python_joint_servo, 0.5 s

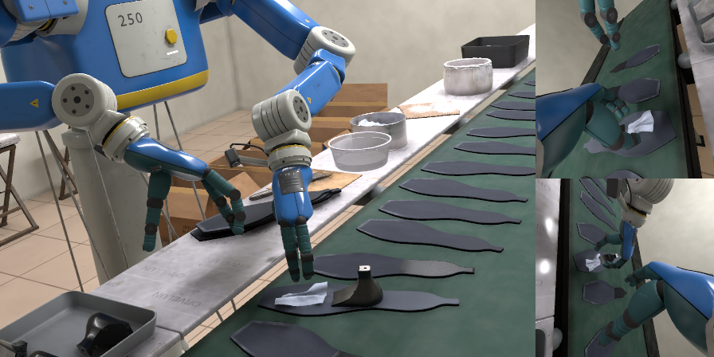R joints 16 72 -31 121 50 -46 -6, 524 -274 151, 31 -21 -93, 64 77 4, 96, tips 15 -12 123, 21 105 124, 4 106 125. L joints 53 15 -66 78 34 -55 34, 566 -129 56, 1 0 -100, -76 65 0, 44, tips 15 -18 124, 22 -76 125, 4 -77 125. Torso joints 703. Base. Camera 1179 -757 479, -68 66 -31, 72 68 -13
right.servo_j([0.285, 1.261, -0.538, 2.120, 0.868, -0.796, -0.098])
right.gripper.move(0.096)
right.move_thumb(0.015, -0.012, 0.123)
right.move_index(0.021, 0.105, 0.124)
right.move_middle(0.004, 0.106, 0.125)
left.servo_j([0.933, 0.260, -1.147, 1.364, 0.597, -0.954, 0.593])
left.gripper.move(0.044)
left.move_thumb(0.015, -0.018, 0.124)
left.move_index(0.022, -0.076, 0.125)
left.move_middle(0.004, -0.077, 0.125)
torso.move(0.703)
base.move(0.000, 0.000, 0.000)

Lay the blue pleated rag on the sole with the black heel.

right.move_thumb(0.015, -0.013, 0.123)
right.move_index(0.021, 0.106, 0.124)
right.move_middle(0.004, 0.107, 0.125)
left.servo_j([0.905, 0.465, -1.106, 1.824, 0.599, -1.193, 0.725])
left.gripper.move(0.096)
left.move_thumb(0.015, 0.012, 0.123)
left.move_index(0.022, -0.105, 0.125)
left.move_middle(0.004, -0.106, 0.125)
